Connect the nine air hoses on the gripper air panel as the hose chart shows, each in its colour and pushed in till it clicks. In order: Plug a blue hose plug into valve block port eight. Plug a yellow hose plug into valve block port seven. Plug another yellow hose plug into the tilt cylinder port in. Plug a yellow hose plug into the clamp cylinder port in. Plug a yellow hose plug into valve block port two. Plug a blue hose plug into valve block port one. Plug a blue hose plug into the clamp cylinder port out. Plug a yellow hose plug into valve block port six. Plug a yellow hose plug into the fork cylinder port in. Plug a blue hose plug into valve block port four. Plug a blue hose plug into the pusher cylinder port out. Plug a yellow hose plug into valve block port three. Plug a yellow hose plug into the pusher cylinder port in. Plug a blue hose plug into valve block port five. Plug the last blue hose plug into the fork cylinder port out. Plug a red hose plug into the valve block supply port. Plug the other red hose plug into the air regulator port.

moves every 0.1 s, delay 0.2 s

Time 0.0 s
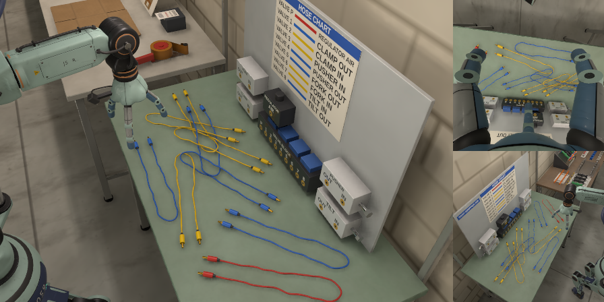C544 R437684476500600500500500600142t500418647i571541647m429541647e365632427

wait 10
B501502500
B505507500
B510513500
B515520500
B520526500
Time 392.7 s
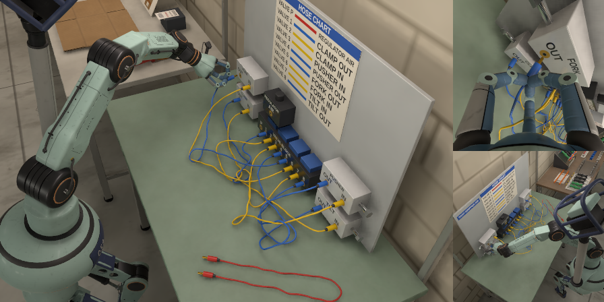C544 R498736600572568513549464421001t500491633i506503630m493507635e417664519

R503502499
R503503498
R504503498
R504503499
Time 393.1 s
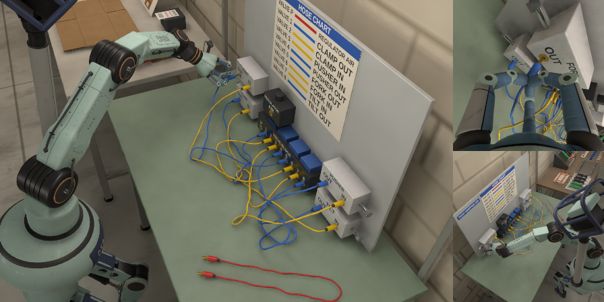C544 R499736602572568512547464420001t500491633i506503630m493507635e418666520

R504503499
R504500500500501499500
R504498501i496498498m508492493
R503498502i497499498m508493493
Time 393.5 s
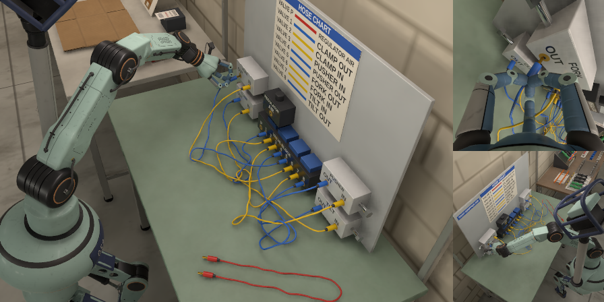C544 R501738601572568512547464420001t500491633i506503630m493507635e419667520

R502496502
Ri496498498
Rt500507495i496498497m509492492
Ri495498497
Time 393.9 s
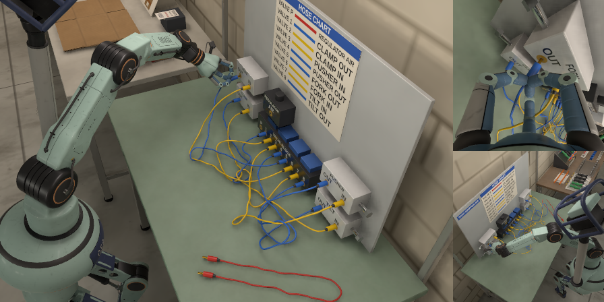C544 R501737601573568511546463419001t500491633i506503630m493507635e419667521

hold
R503500501t500508495i494497496m511491491
R505498501500500499500t500509494i493496495m512490489
R508496502t500510493i492496494m513490488
R509496502
R509499502
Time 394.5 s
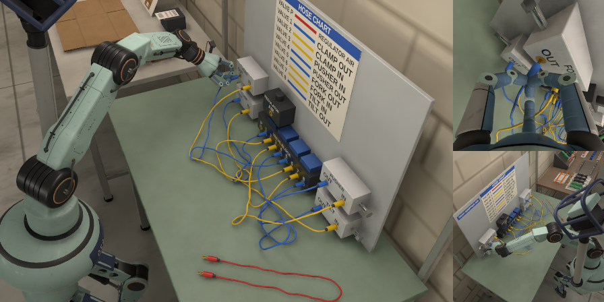C544 R502736602573568511546463419001t500491633i506503630m493507635e419668521

R510498502
R511500502
R511501502
R510501502
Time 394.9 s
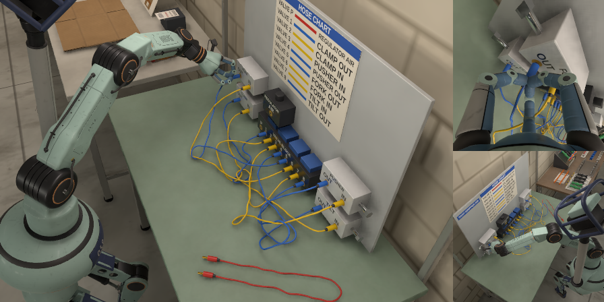C544 R503735602573567511546463420001t500491633i505503630m492507634e419669522

R509500502
hold
hold
R506501500t500510494i493496495m514490489
